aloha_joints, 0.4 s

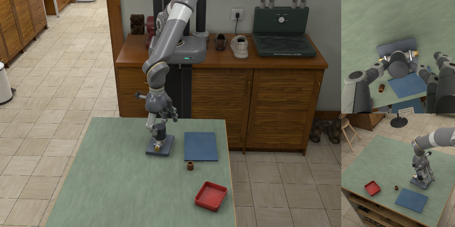R joints -29 44 -40 104 24 54 159, 603 -19 103, 0 0 -100, -91 41 0, 48, tips 0 -36 176, 30 95 177, 0 36 178, -30 95 176. Torso joints 828. Camera 1872 132 996, -84 -7 -54, -6 100 -2
[-0.499, 0.775, -0.699, 1.813, 0.423, 0.947, 2.767, 0.32, 0.000, -0.036, 0.176, 0.030, 0.095, 0.177, 0.000, 0.036, 0.178, -0.030, 0.095, 0.176, 0.828]

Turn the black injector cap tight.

[-0.536, 0.676, -0.729, 1.817, 0.335, 0.986, 2.706, 0.37, 0.000, -0.041, 0.176, 0.030, 0.116, 0.164, 0.000, 0.038, 0.178, -0.030, 0.115, 0.165, 0.828]
